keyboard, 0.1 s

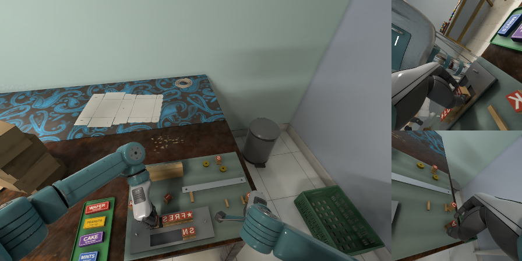R 169 600 216, 0 100 0, 48 0 88, 16, tips 15 25 124, 15 69 125, 6 44 74. L -132 610 202, 29 95 -8, -18 14 97, 9, tips 15 -30 124, 15 -62 125, 7 -45 63. Base. Camera 1420, 0 72 70, 100 0 0

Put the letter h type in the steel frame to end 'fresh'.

R> d5 f3 w2 e6 x1 L> x9
